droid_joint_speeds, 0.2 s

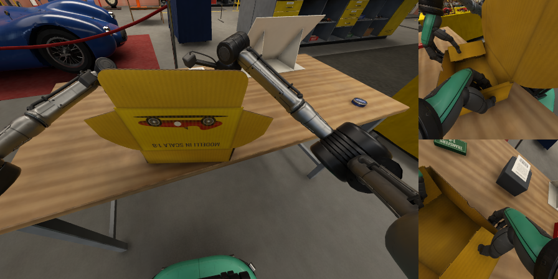R joints 76 25 -48 86 52 -98 38, 592 -99 852, -35 3 -94, 94 10 -34, 55, tips 16 12 124, 21 80 126, 4 83 125, -12 76 122, -27 78 109. L joints 82 27 -63 59 114 -103 -52, 513 111 832, -53 3 -85, 11 99 -3, 21, tips 18 -32 123, 21 -66 125, 5 -71 124, -12 -73 122, -26 -70 109. Torso joints 156. Base. Head -9 35. Camera 187 -15 1192, 64 -12 -76, -15 -99 3

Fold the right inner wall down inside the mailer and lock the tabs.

[0.00, -0.01, 0.00, 0.00, 0.00, 0.00, 0.00, 0.45, 0.000, 0.000, 0.000, 0.000, 0.000, 0.000, 0.000, 0.000, 0.000, 0.000, 0.000, 0.000, 0.000, 0.000, 0.000, 0.02, -0.06, -0.03, -0.16, 0.00, -0.10, -0.01, 0.94, 0.000, 0.000, 0.000, 0.000, 0.000, 0.000, 0.000, 0.000, 0.000, 0.000, 0.000, 0.000, 0.000, 0.000, 0.000, -0.001, 0.000, 0.000, 0.00, 0.00, 0.00]
